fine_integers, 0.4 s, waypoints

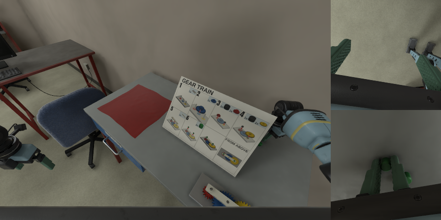R 527 -511 816, 0 1 -100, -96 -27 0, 18. L 334 494 910, -1 0 -100, 0 -100 0, 110. Base. Head 0 45. Camera 117 0 1428, 71 0 -71, 0 -100 0
52700,-51106,81553,-24997,18957,135,1778,33369,49356,90954,-31377,4,92,11000,0,0,0,11,7865

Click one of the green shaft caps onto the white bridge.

52564,-51096,83046,-24996,18977,144,14,33371,49351,90950,-31379,6,91,11000,-3,9,-1,14,7865
